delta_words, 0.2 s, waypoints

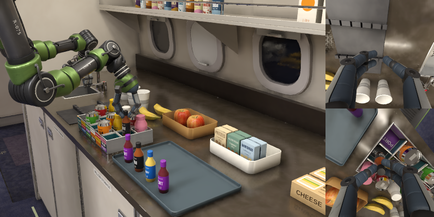R -142 450 1255, -4 100 0, -97 -4 22, 8, tips 0 -13 145, 12 12 147, -12 12 146. L -388 452 1712, 0 100 0, -52 0 85, 12, tips 0 15 145, 12 -14 147, -12 -14 146. Base. Camera 579, 0 32 95, 100 1 0

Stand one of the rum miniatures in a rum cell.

R down 32 near 1 tipaway 0 close 8t500510496i500491497m500493497 L right 0 tipaway 0 open 1t500500500i500500500m500500500 B500500500
